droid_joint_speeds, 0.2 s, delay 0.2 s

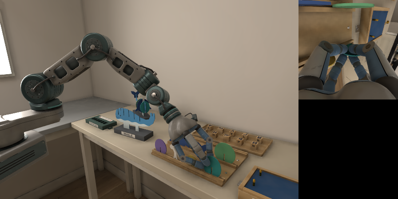R joints 21 51 52 87 29 4 76, 236 -658 47, -30 -65 -70, -85 -15 51, 11, tips 0 -15 157, 15 0 158, 0 14 158, -17 0 157. Torso joints 576. Base. Camera -316 -695 383, 91 35 -24, 35 -94 -6

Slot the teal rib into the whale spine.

[0.00, 0.00, 0.00, 0.00, 0.00, 0.00, 0.00, 1.00, 0.000, 0.013, -0.016, -0.052, 0.000, -0.018, 0.000, -0.051, -0.017, 0.024, 0.000, -0.022, 0.000, 0.000, 0.000, 0.00]
